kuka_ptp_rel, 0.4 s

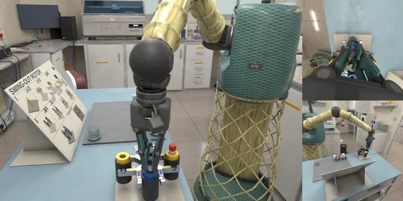R joints 119 3 11 56 -12 -64 -8, 986 -183 154, 0 0 -100, 28 -96 0, 11. Torso joints 679. Camera 1387 5 475, -84 -40 -37, -43 90 1

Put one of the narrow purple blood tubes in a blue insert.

PTP_REL {A1 -0.53, A2 -0.02, A3 -0.06, A4 0.00, A5 -0.01, A6 0.53, A7 0.00}
GRIP(0.2)
